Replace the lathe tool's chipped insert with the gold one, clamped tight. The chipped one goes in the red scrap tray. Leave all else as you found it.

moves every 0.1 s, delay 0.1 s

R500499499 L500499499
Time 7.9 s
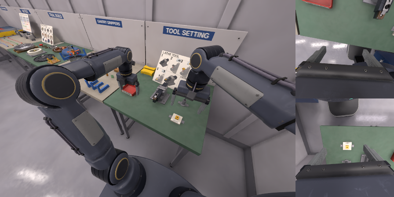C546 R547590319500600500409500541110e572533244 L474606365500600500591500459110e446537292

B501503499
B503511497
B506523495
R498500500 B510534493
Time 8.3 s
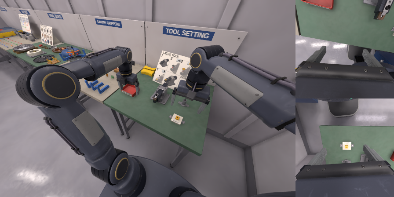C546 R547590319500600500409500541110e572533245 L474606365500600500591500459110e446537292

B513545490
B515553488
B517560487
B518563486
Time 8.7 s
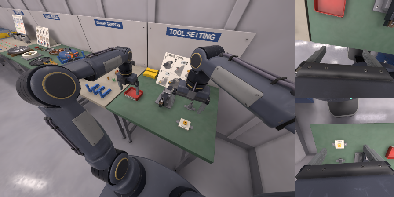C546 R547590319500600500409500541110e574533243 L474606365500600500591500459110e448537290

L501499498 B519567485
B519566485
B518562486
B517559487
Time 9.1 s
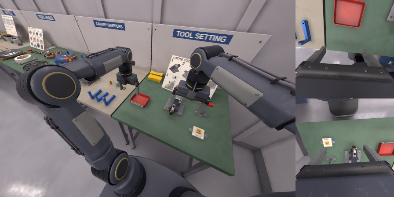C546 R547590319500600500409500541110e575533243 L474606365500600500591500459110e449537290

B514552489
B512545490
B509533492
B507522495
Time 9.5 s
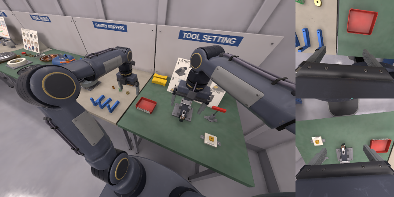C546 R547590318500600500409500541110e574533243 L474606364500600500591500459110e448537290

B503511498
hold
hold
hold
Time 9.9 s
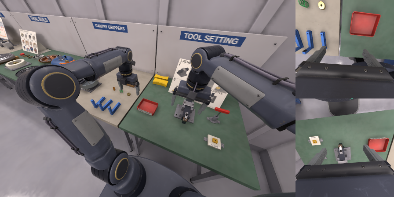C546 R547590318500600500409500541110e573533244 L474606364500600500591500459110e446537292

hold
hold
hold
hold
R508502501500505500460 L511496494500500500460
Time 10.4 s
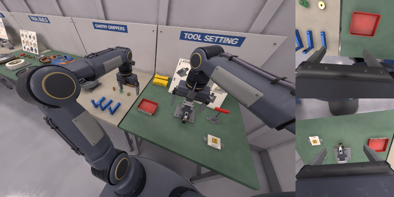C546 R547590319500600500409500541110e572533244 L474606365500600500591500459110e446537292

R517505504500510500460 L522494488500500500460
R526507507500515500460 L536490481500500500460
R531509508500518500500 L543488478
R534510509500520500460 L548487476500500500460
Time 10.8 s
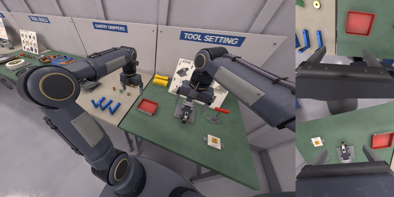C546 R553592321500600500415500552099e573534245 L482604361500600500591500459108e446536292

R534510509501520500460 L546488476500500500460
R534509510501520500500 L539490479500500500461
R534509510500520500500 L529492484
R534510510500520500500 L516495491
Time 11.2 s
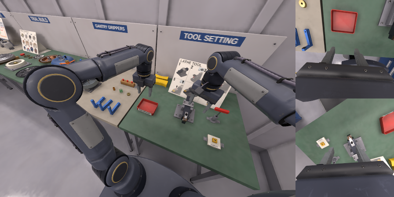C546 R565596324500600500430500572065e575534247 L499600353500600500591500459057e449536293

R533510510500520499500
R533510509500519499500
R534510510501520499500
R534510510501520500500
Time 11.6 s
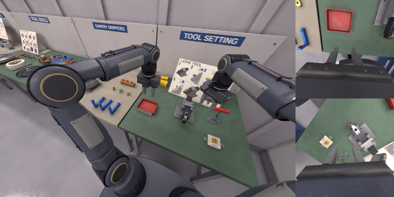C546 R580600330500600499457500590045e577536252 L505598350500600500591500459040e450536293

R533509510500520500500
R533510509500520500500
R533510509500520500500
R534510510501520500500
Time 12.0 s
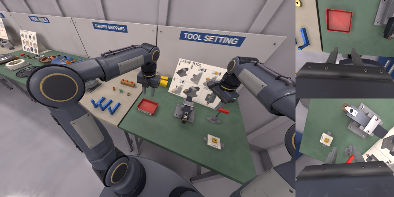C546 R593604334500600499481500598045e578539258 L505598350500600500591500459040e450536293

R534510510501520499500
R534510510500520499500
R532509509500519500500
R533510510500519500500
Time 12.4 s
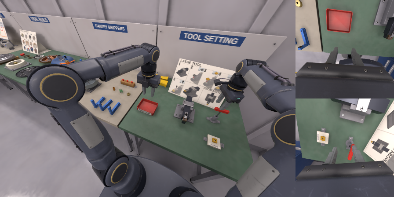C546 R607609338500600500510500599045e581543265 L504598350500600500591500459040e450536293

R532512509501519500500
R523519506500514499500
R512524503500508499500
R504517501
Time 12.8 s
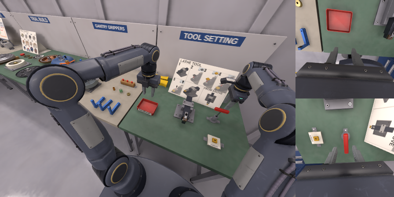C546 R621615342500600500538500592045e585550273 L504598350500600500591500459040e450536293

hold
hold
hold
hold
hold
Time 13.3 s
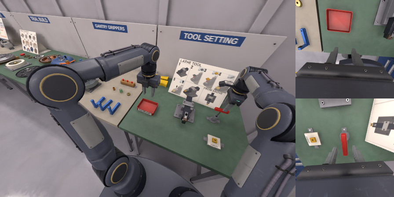C546 R622620343500600500540500592045e586551274 L504598350500600500591500459040e450536293

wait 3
R499499498
hold
L499499498
R500499499
hold
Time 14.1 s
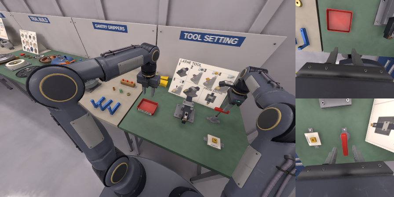C546 R622620343500600500540500592045e586551274 L504598349500600500591500459040e450536293

R500500499500500500492 L500499499
R499506499
R499513499
R499521499
R500526499
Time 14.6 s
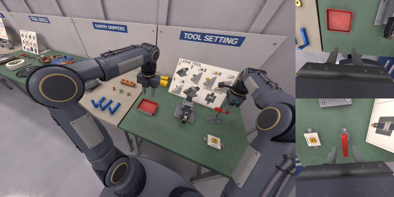C546 R622622343500600500540500592042e586551274 L504598349500600500591500459040e450536293

R500524499501501500500
R500518499
R499511499
R499505499
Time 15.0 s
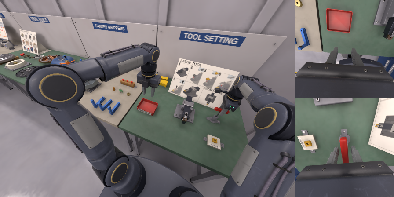C546 R622632343500600500541500591037e587552275 L504598349500600500591500459040e450536293

hold
hold
R500499499500500500464
hold
R500499499
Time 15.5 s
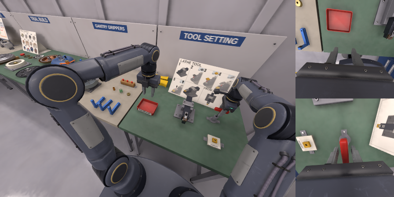C546 R622633343500600500541500591037e587552276 L504598349500600500591500459040e450536293

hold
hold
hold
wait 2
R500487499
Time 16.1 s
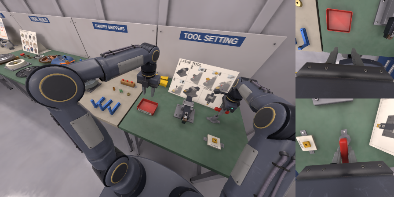C546 R622633343500600500541500591017e587552276 L504598349500600500591500459040e450536293

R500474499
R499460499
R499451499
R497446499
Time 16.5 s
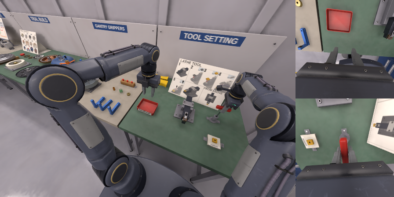C546 R622626343500600500541500591019e586551274 L504598349500600500591500459040e450536293

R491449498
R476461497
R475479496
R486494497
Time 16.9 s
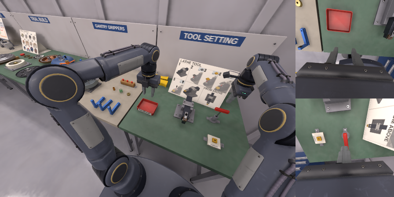C546 R617604342500600501541499591000e583548271 L504598349500600500591500459040e450536293

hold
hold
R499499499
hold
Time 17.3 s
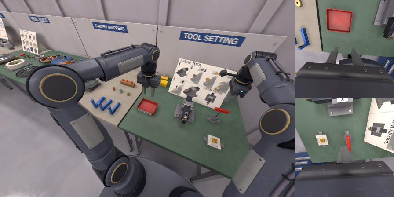C546 R614603342500600500541500591000e582546270 L504598349500600500591500459040e450536293

R502503499500500500540
R508511500500500500540
R514521501500500500540
R518531501500499500540
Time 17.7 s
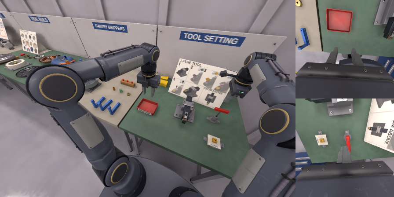C546 R615604342500600500541500591002e583547271 L504598349500600500591500459040e450536293

R516534501500499500528
R510529500
R503518499
R500508499
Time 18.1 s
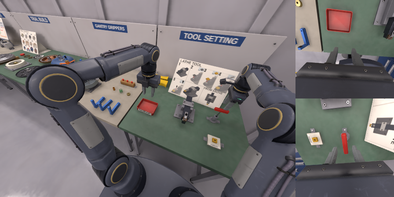C546 R621616343500600500540500591044e586550273 L504598349500600500591500459040e450536293

hold
hold
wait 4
R500506499500500500492
R500514499
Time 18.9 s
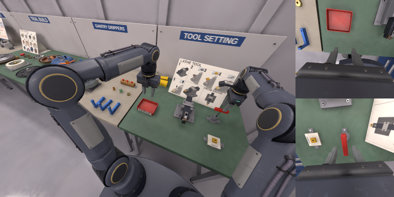C546 R622619343500600500540500591044e586550274 L504598349500600500591500459040e450536293

R499522499500499500500
R499525499
R500523499501499499500
R500518499501499499500
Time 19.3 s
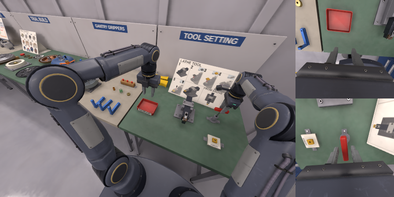C546 R621626343500600500540500592036e586552275 L504598349500600500591500459040e450536293

R500511499
R500505499
hold
hold
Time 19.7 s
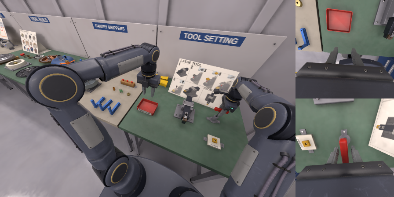C546 R622633343501600500539499592036e587552275 L504598349500600500591500459040e450536293

R499499499500500500464
hold
hold
hold
hold
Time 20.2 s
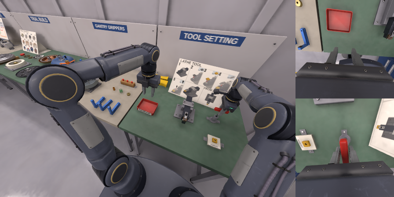C546 R622633343501600500539499592019e587552276 L504598349500600500591500459040e450536293

hold
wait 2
R500488499
R500474499
R500459499500500501500
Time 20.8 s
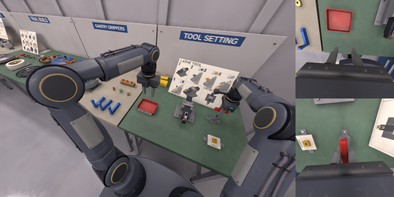C546 R621633343501600500539500592017e586552275 L504598349500600500591500459040e450536293

R500450499
R497445499
R491448498
R476460497500501500500
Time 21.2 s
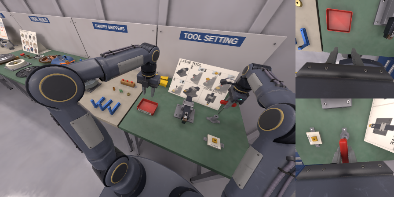C546 R621613343500600500539500592017e586550273 L504598349500600500591500459040e450536293

R461475495
R450489494
R446495493500501500500
R445499493
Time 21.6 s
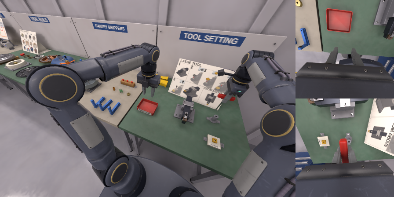C546 R608601341500600500540500592017e579544268 L504598349500600500591500459040e450536293

R447499494
R447499494
R446499493500501500500
R447500493
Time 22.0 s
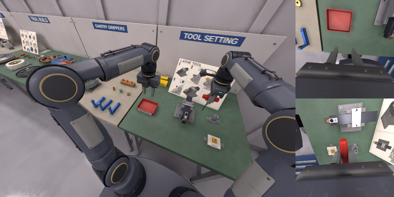C546 R585601339500600500540500592017e571539262 L504598349500600500591500459040e450536293

R452501494
R466508496
R482514497
R493511498
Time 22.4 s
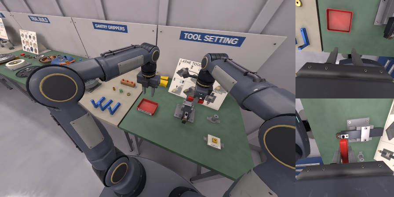C546 R566603337501600500541499591017e565537259 L504598349500600500591500459040e450536293

R498504499
hold
hold
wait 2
R500499498
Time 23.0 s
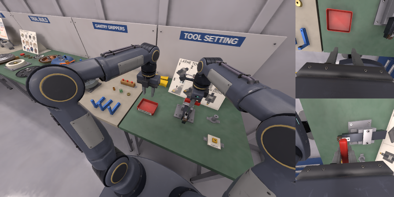C546 R564606337500600500541500591017e565537259 L504598349500600500591500459040e450536293

hold
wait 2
R501500499
R502502498
R502503498
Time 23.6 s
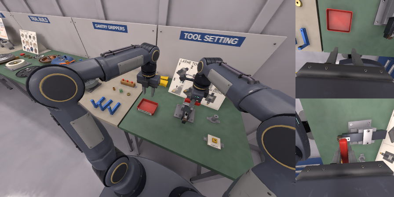C546 R564606337500600500541500591017e565537259 L504598349500600500591500459040e450536293

R501503498
R500503499
R500502499
R500501499
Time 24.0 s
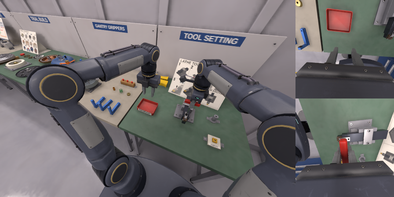C546 R565608337500600500541500591017e565537259 L504598349500600500591500459040e450536293

hold
hold
hold
R500500499500493500500
R500500499499484500500
